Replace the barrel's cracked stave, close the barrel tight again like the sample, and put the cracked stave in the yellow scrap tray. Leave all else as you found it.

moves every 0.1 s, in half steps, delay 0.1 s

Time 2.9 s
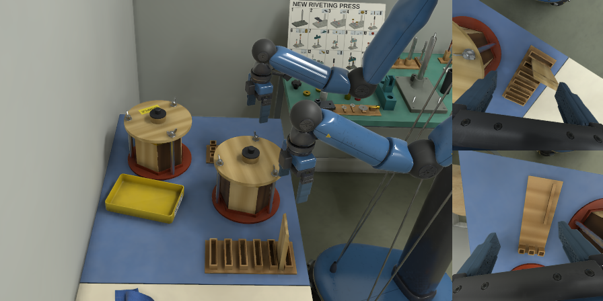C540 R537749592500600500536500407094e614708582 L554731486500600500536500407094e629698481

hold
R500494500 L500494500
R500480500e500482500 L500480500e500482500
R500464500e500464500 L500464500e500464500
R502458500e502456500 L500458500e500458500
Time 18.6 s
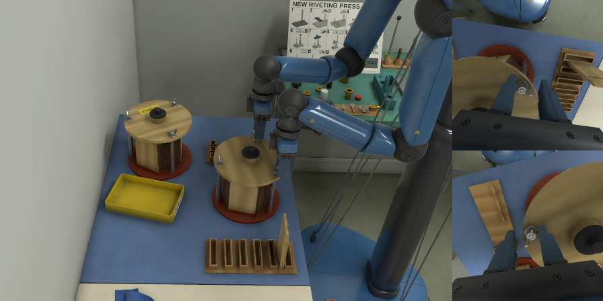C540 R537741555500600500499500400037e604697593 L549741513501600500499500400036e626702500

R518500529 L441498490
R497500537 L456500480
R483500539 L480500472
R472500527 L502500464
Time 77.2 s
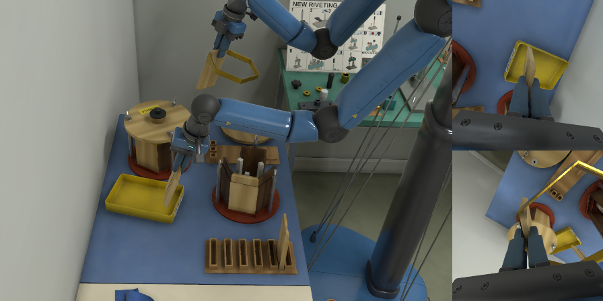C540 R502701603472596499570520431011e584689606 L474739509467594507406467499007e574690502

L411488551496522530500
L422490545497518527500
L434490539496516522500
L455492527497512517500
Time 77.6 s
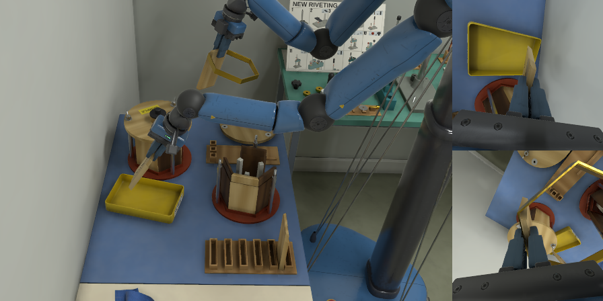C540 R501701603472596499570520431011e584689606 L455737519450586511415449514007e565684506

L474494516498506511500
L490496507
hold
hold
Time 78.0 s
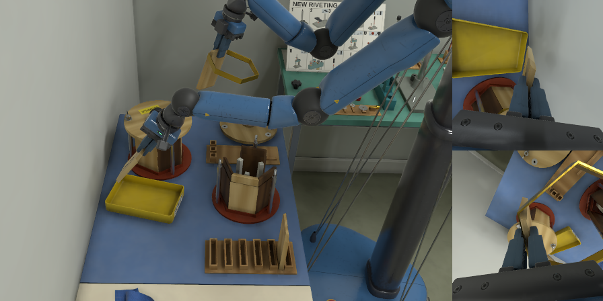C540 R501701603472596499570520431011e584689606 L450736522445583512419444518007e561681507

hold
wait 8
R502500499 L500502500
R502512499e498514501 L500512500e502516499
R502528499e497530500 L502528499e503534500
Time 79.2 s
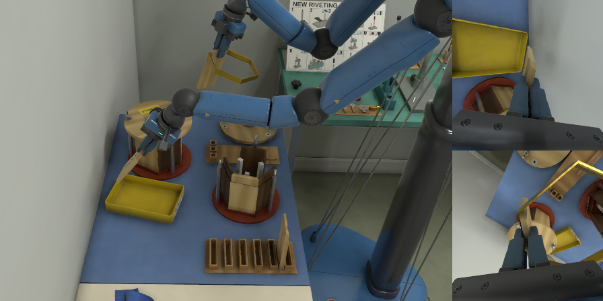C540 R501702603472596499570520431011e585689606 L450737522446583512419444518007e561681507

R501540502e500540500 L503542500e503544500
R500548500e503542500 L500550500e500542500
R500546500e503542500 L500546500e500542500
R502538499e500540500 L500540500e502542499
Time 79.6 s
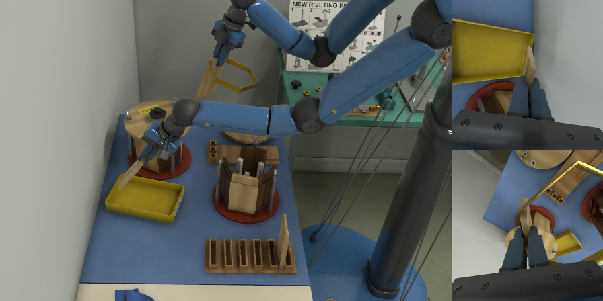C540 R501711603472596499570519431011e585698606 L450746522445583512419444518007e561689507

R503536500e498540501 L502538499e502542499
R503538500e500540500 L503540500e502542499
R502534499e497538500 L503536500e503542500
R502524499e493536500 L500524500e503542500
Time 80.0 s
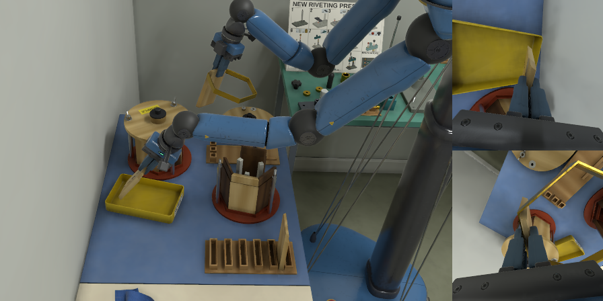C540 R502720603472596499570520431011e585707607 L450755522445583512419444518007e561698507

L500510500
hold
hold
hold
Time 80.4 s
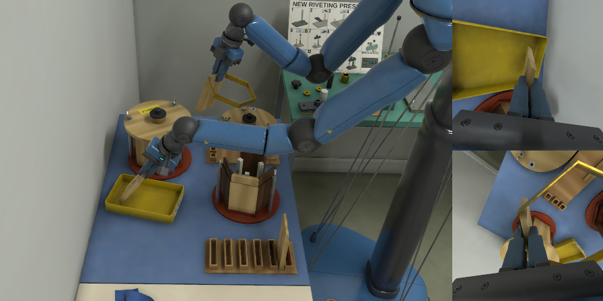C540 R501724603472596499570520431011e584712606 L450759523445583512419444518007e561704507

hold
L500498500
hold
hold
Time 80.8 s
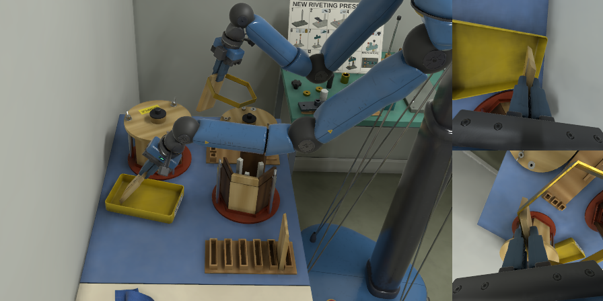C540 R502724603472596499570520431011e584712606 L450759523445583512419444518007e561704507

L496498501
L488498504
L481500504
L479502505
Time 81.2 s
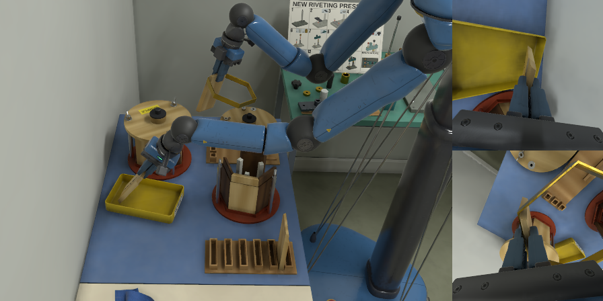C540 R502724603472596499570520431011e584712606 L448759523446583512419444518007e560702508

L485506503
L494508502501498502515
hold
L503500500
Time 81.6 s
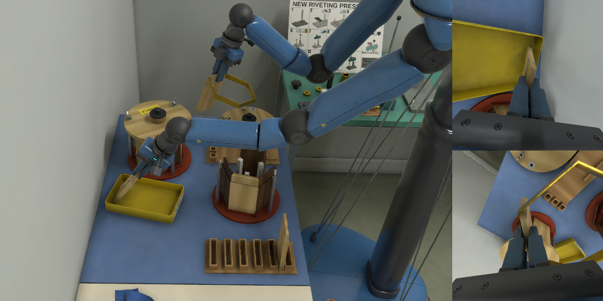C540 R501724603472596499570519431011e584712606 L445760524445583512419444518007e556698508

hold
L504500499500500500538
L508508497
L512518496
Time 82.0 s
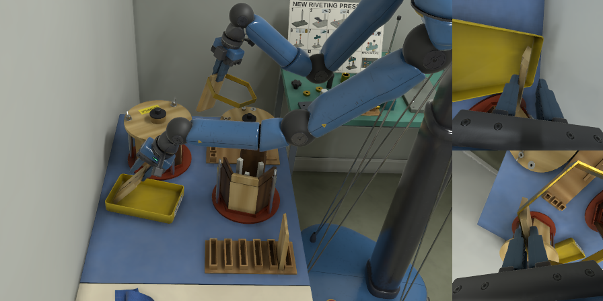C540 R502724603472596499570520431011e584712606 L445760524445583512419443517037e556699508

L519528496
L524536495
L523542494
L521544495
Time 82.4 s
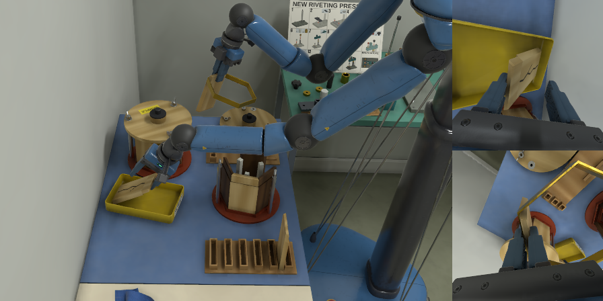C540 R502724603472596499570520431011e584712606 L449767523445583512419444517060e559702508

L517542496
L515542497
L513536498
L513530498
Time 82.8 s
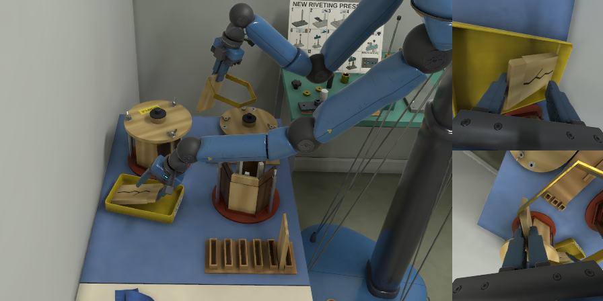C540 R502724603472596499570520431011e584712606 L453777522445583512419444517060e561703507

L515520497
L517508496
L517500496
L517500496
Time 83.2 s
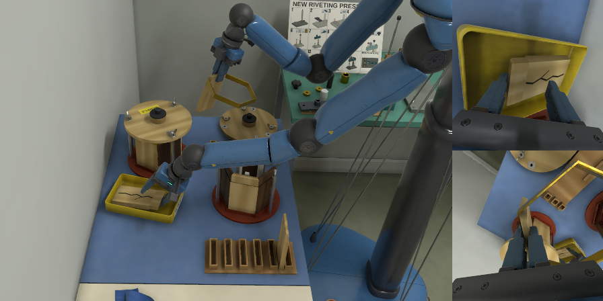C540 R501724603472596499570519431011e584712606 L456781521445583512419443517060e563705507

L510500498
L504498499
hold
hold
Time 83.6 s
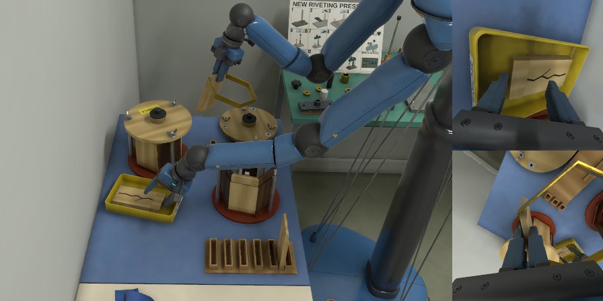C540 R502724603472596499570520431011e584712606 L458781521445582512419443517060e566707506

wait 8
R500496500
R500488500e498490501 L500488500e500490500
R502472499e500474500 L500474500e500474500
R502456499e498462501 L502460499e500462500
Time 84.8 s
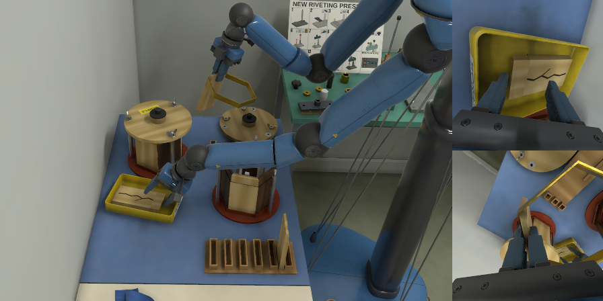C540 R501723603472596499570519431011e584711606 L458781521445583512419444517060e566706506

R503448500e496456501 L503448500e504462499
R503448500e496456501 L503448500e504462499
R502452499e497458500 L500454500e501460502
R502460499e500460500 L500462500e498460501
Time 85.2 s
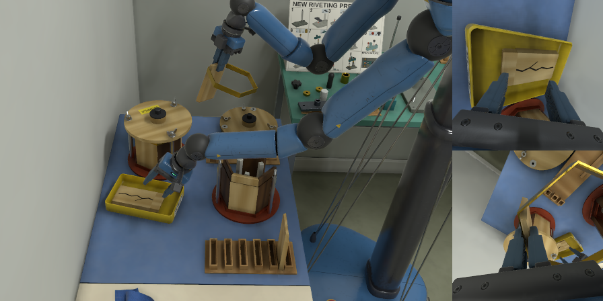C540 R502713603472596499570520431011e584702606 L458770521445582512419443517060e567698506

R500460500e500460500 L500462500e500460500
R500458500e500460500 L502460499e500460500
R502464499e503460500 L502466499e497458500
R503480500e506472501 L503480500e494464502
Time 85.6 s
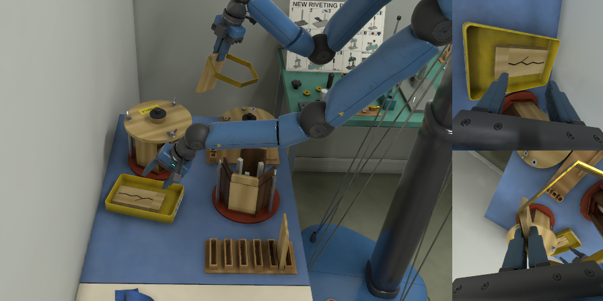C540 R501704603472596499570520431011e584693606 L458761521445583512419444517060e567689506

hold
L500500500
hold
hold
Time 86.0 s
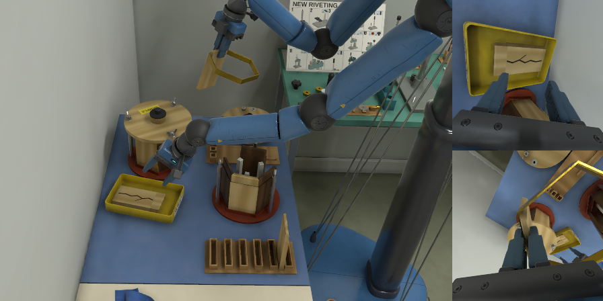C540 R502702603472596499570519431011e585689606 L458759521445583512419444517060e566684506

hold
hold
hold
R502496499 L508492497499500498500
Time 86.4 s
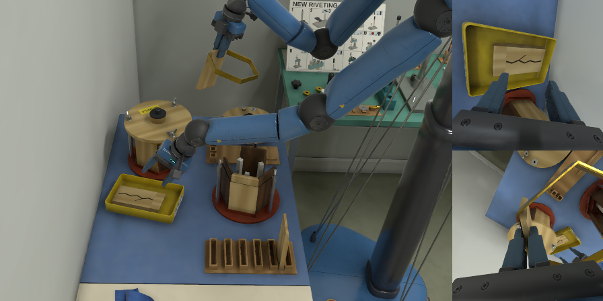C540 R501702603472596499570520431011e585689606 L458759521445583512419444517060e566685506

L514482492499500496500
L527470486500498493500
L538456481499496491500
L549440473499496488500
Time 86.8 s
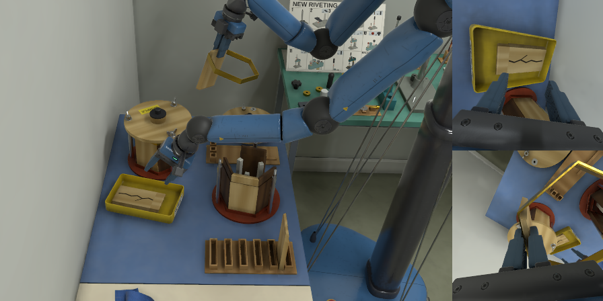C540 R501701603472596499570519431011e584689606 L461755519448584512417446517060e570687506

L560430467500496486470
L566438465500496486500
L567452463500496486500
L576472459500494483500
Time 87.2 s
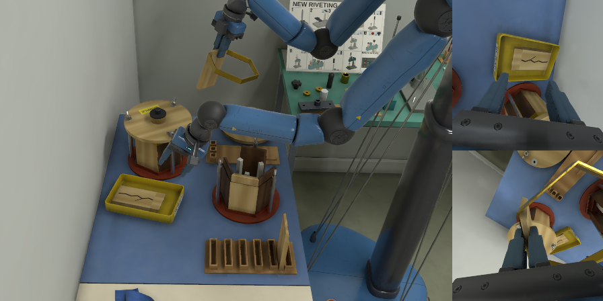C540 R502701603472596499570520431011e584689606 L474742512455589510412454515060e580693503

L587490453499494481500
L595500448497494482500
L600500444497494482500
L601500446497494482500
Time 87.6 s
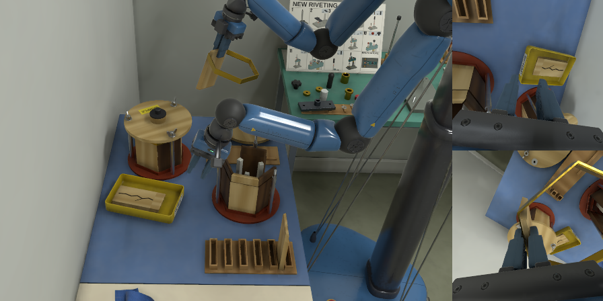C540 R501701603472596499570519431011e584689606 L492738502466594507407466511030e591697501

L601502446497494482500
L600504444497494482500
L600502444497494482500
L598502445497494482500
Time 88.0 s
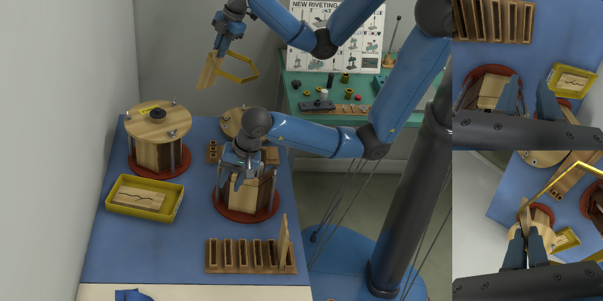C540 R502701603472596499570520431011e584689606 L515738490478598504403478507030e604701499

L598504445497494482500
L596514449497494482500
L590524451497494482500
L576528459497494485500
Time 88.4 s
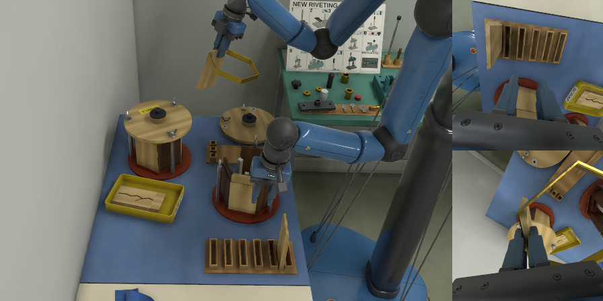C540 R501701603472596499570520431011e584689606 L536740478491600502400491503030e615702500

L559528468496496488500
L538520478497498492500
L522512487
L511506495499500498500
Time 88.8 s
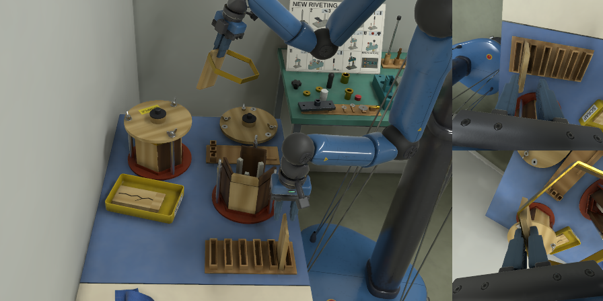C540 R502701603472596499570520431011e584689606 L549745471499600500400499500030e622702502

hold
hold
hold
hold
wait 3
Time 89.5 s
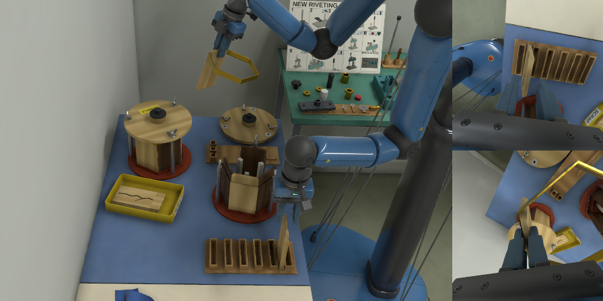C540 R501701603472596499570520431011e584689606 L551746471500600500400500500030e622702503

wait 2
L500508497
L500520497
L500532497
L502538499
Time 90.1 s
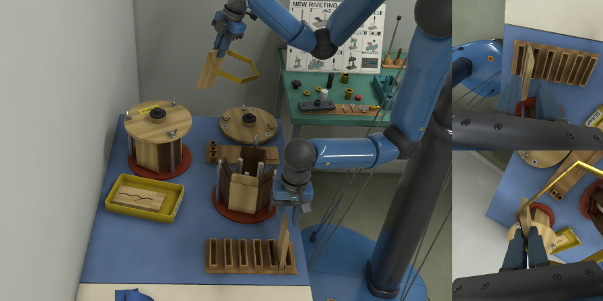C540 R501701603472596499570520431011e584689606 L551749470500600500400500499030e623702503

L500534500
L500524500
L501512502
hold
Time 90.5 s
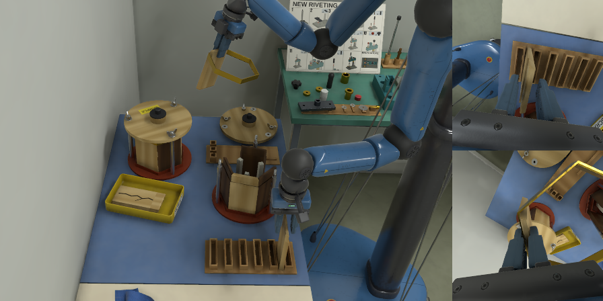C540 R501701603472596499570520431011e584689606 L550756470500600500400500500030e623702503

hold
L502498499500500500470
hold
hold
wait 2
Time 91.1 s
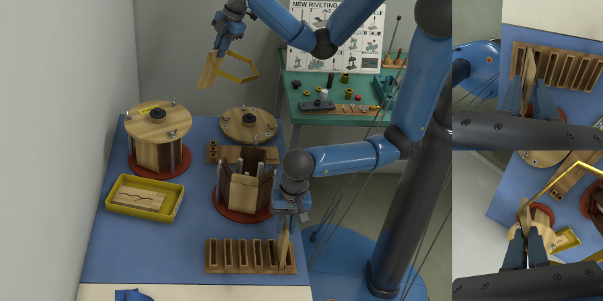C540 R501701603472596499570520431011e584689606 L551756470500600500400500500016e623702503

hold
hold
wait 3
L500488500
L500476500
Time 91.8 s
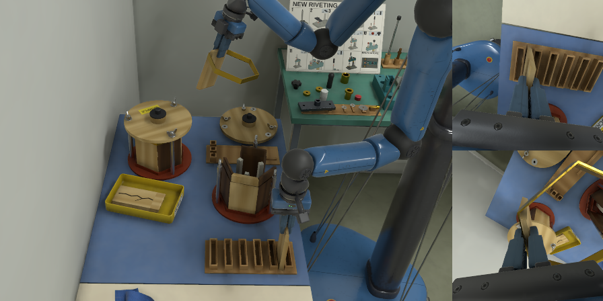C540 R501701603472596499570520431011e584689606 L551756470500600500400500500007e623702503

L500464500
L503456505
L508466519500498500500
L517482537500494500500
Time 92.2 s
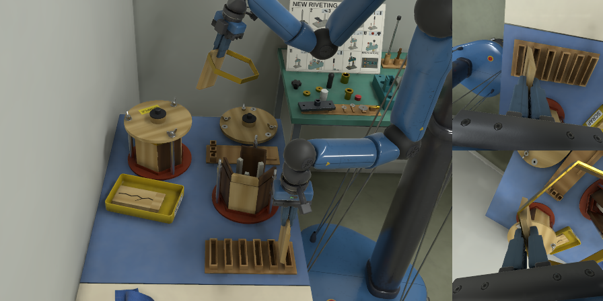C540 R501701603472596499570520431011e584689606 L551748471500600500400500499007e623702503

L528492561502492499500
L536496582502490499500
L540500592500488500500
L540500594500488500500
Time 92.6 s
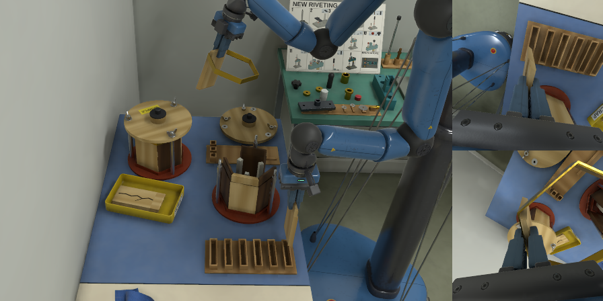C540 R501701603472596499570520431011e584689606 L557746486500600499400500492007e632701505

L532500595503488500500
L522502594503488500500
L506506596502488499500
L490508597502488499500
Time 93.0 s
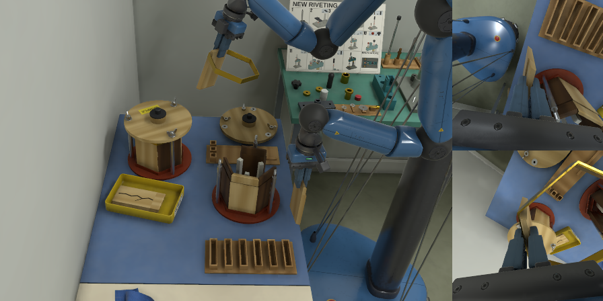C540 R502701603472596499570520431011e584689606 L563747507500600499401500483007e642699500

L480508600503488500500
L474510599501488502500
L473508593500488500500
L473508580502490499500
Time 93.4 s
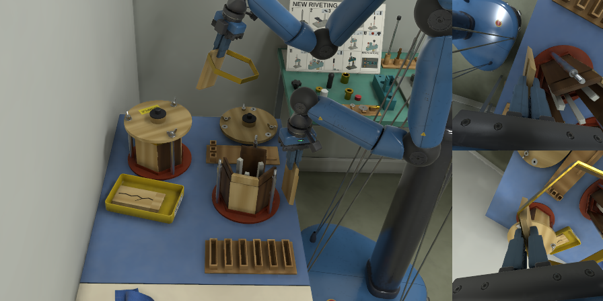C540 R501701603472596499570520431011e584689606 L559749528500600499403500474007e633701496

L469508549503494500500
L463508521
L467506501500498500500
L475504493
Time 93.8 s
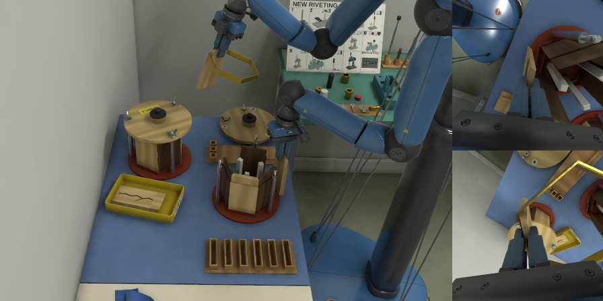C540 R501701603472596499570520431011e584689606 L552751538500600500404500470007e623702500

L487502495
hold
hold
hold
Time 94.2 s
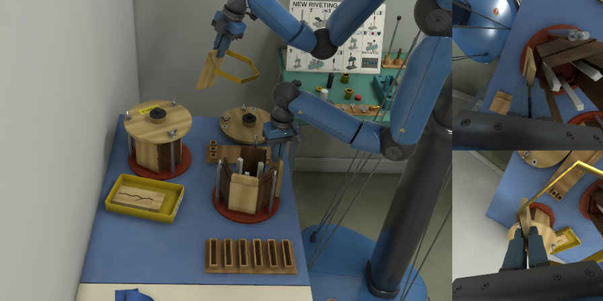C540 R501701603472596499570520431011e584689606 L549751537501600500405500470007e620702501

hold
hold
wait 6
L499498498
L494498499
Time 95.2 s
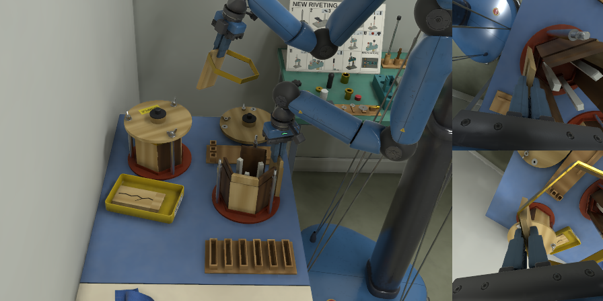C540 R501701603472596499570520431011e584689606 L549751537500600499405500470007e620702501

L490500497
L490500497
L490500497
L490498497
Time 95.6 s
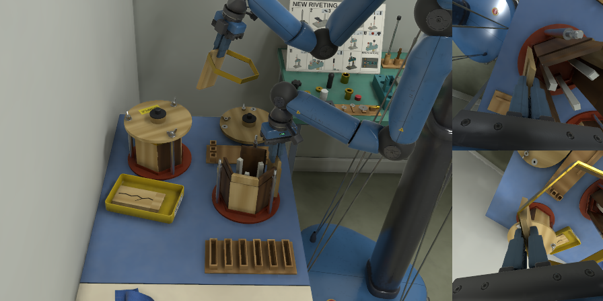C540 R501701603472596499570520431011e584689606 L548752536501600500405500470007e619702502

L490498497
L490500497
L493504497
L499508498
